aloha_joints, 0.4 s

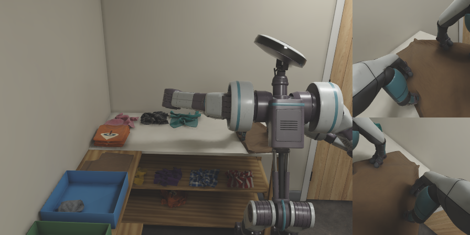R joints 53 43 -44 126 24 -80 46, 624 -126 824, 3 1 -100, 98 18 3, 60, tips 21 18 153, 30 98 155, 6 98 154. L joints 101 45 -102 126 28 -76 91, 612 70 825, 2 0 -100, -100 6 -2, 60, tips 21 -18 153, 30 -98 154, 6 -99 154. Torso joints 447. Base. Camera -1354 394 1815, 91 6 -41, 6 -100 0
[1.765, 0.781, -1.780, 2.199, 0.493, -1.319, 1.583, 0.50, 0.021, -0.018, 0.153, 0.030, -0.098, 0.154, 0.006, -0.099, 0.154, 0.921, 0.746, -0.763, 2.192, 0.413, -1.400, 0.795, 0.50, 0.021, 0.018, 0.153, 0.030, 0.098, 0.155, 0.006, 0.098, 0.154, 0.447, 0.000, 0.000, 0.000]

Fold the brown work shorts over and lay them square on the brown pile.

[1.758, 0.779, -1.781, 2.192, 0.486, -1.315, 1.583, 0.51, 0.021, -0.018, 0.153, 0.030, -0.098, 0.154, 0.006, -0.098, 0.154, 0.917, 0.744, -0.765, 2.186, 0.409, -1.392, 0.794, 0.50, 0.022, 0.017, 0.154, 0.030, 0.098, 0.155, 0.006, 0.098, 0.154, 0.447, 0.000, 0.000, 0.000]
